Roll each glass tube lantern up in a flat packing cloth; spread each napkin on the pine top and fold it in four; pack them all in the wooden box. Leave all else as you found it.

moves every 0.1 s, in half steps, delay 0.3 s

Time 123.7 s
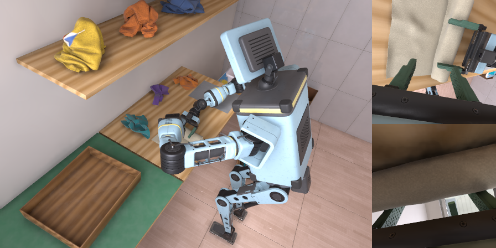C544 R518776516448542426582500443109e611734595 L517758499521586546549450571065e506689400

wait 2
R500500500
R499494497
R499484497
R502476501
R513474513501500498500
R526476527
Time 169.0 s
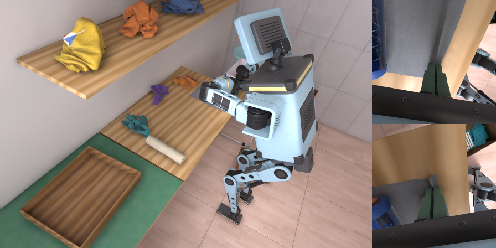C544 R620786631500600500586500449002e688702653 L597785591500600500586500448002e551709533

R495478504 L495480501501500498500
R493470503 L495470501
R492466505 L492466505503498499500
R494466506 L492466505
R495474504 L493474503501500498500
R496484502 L495484501
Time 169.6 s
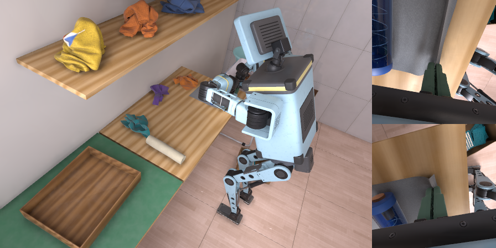C544 R619782631500600499586500449002e688700653 L596781591501600501586500448002e549707532

L497492501
R499498502
hold
hold
hold
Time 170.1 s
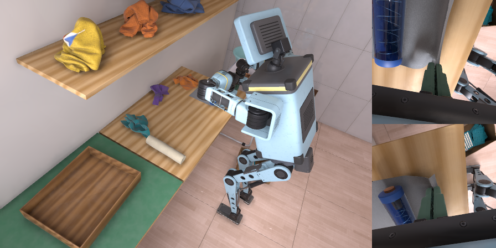C544 R618776632500600499586500449002e689699653 L594775592501600502586500449002e547704531

R498496503 L497496501
R492490505 L493490503503500499500
R489480507 L486480508e491482495
R482474510 L482474510503500499500
R477472514 L478472513502500497500
R477472514 L476474513502500497500
R474474517 L472474516504500498500
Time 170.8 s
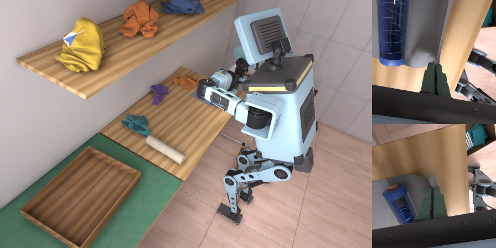C544 R616773633500600499586500449002e688698653 L593773593502600504586500448002e546703531

R471480517 L470478515
R468484518 L468484518504500498500
R467488520 L468490518504500498500
R466494522 L465494519504500498500
R466498522 L465498519505500499500
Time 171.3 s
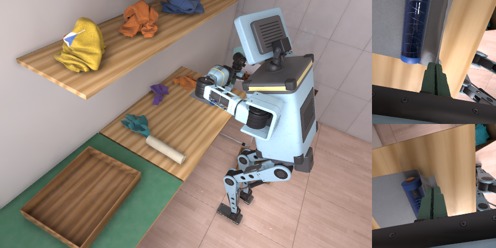C544 R609766637500600499586500449002e683696654 L586766597504600506586500448002e544699529

R467504520 L465504519505498499500
R467510520e468498502 L468510518505498496500
R470518519 L471518517505500496500e496508495
R474522517 L473524514507500497500
R478526513502500501500 L477526512507500497500
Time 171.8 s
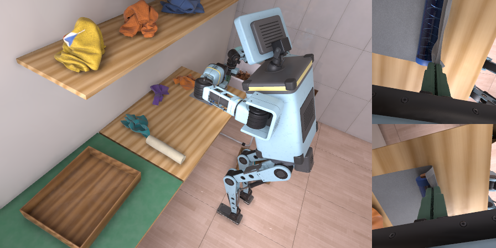C544 R600765643500600499586499449002e675697655 L577764602506599511586500449002e542700527

R484528511 L483530509507500497500
R490524508 L490524505507500497500
R494518506 L495518501
hold
L498504499
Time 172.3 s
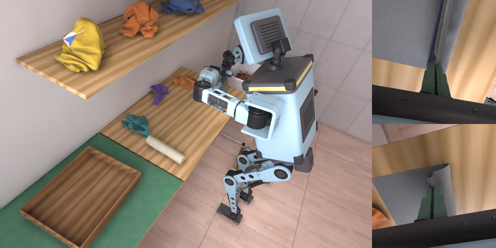C544 R593771647500600500586500449002e668699655 L571770607510598516586500449002e541704525

hold
hold
hold
R500502500500500500504 L501502498500500500510
R499500502500500500507 L500502500500500500508
R498500503 L497502501
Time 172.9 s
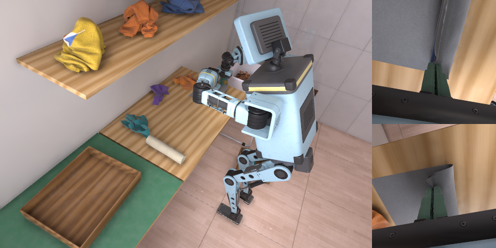C544 R592773647500600500586500449002e667700655 L570772607511598518586500448002e541705525

R496500502501500498508 L496502502500500500507
R495500501 L495502504
R493498503500500500506 L493500503500500500507
R492492505 L493496503
R492488505500500500505 L492490505500500500504
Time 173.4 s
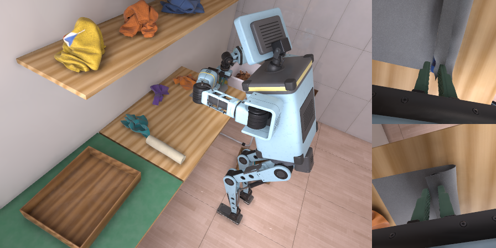C544 R592773648500600500586500449016e667700655 L569772607511598518586500449016e540706525

R491480504 L491480504
R491476504500500500506 L490474501500500500506
R493472500500494500500 L488472493504500498500
R498474496500488500507 L486472485510500495508
R499474490500482500500 L481472473517500491500
